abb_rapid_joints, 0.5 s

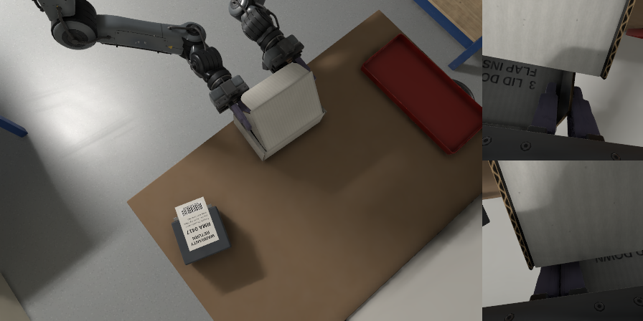R joints 4 11 -61 78 65 -2 23, 509 -106 105, 99 -12 -1, 12 99 2, 6. L joints 26 20 -94 79 76 -21 37, 523 76 126, 100 -6 -1, 6 100 -2, 18. Torso joints 571. Base. Camera 720 -323 939, -18 16 -97, 65 76 0
T_ROB_R: MoveAbsJ [4.5,11.5,-60.6,78.4,65.5,-1.5,22.8], vmax, fine, tool0;
T_ROB_R: g_MoveTo 6.0;
T_ROB_L: MoveAbsJ [26.3,20.4,-93.8,79.2,76.0,-21.1,36.7], vmax, fine, tool0;
T_ROB_L: g_MoveTo 18.3;
Set_torso [571.1];
Set_base [0.0,0.0,0.0];

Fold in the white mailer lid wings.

T_ROB_R: MoveAbsJ [4.5,11.3,-60.6,78.2,65.7,-1.2,23.0], vmax, fine, tool0;
T_ROB_R: g_MoveTo 0.0;
T_ROB_L: MoveAbsJ [20.3,22.7,-90.0,84.9,76.1,-16.2,31.6], vmax, fine, tool0;
Set_base [-0.2,0.0,0.0];
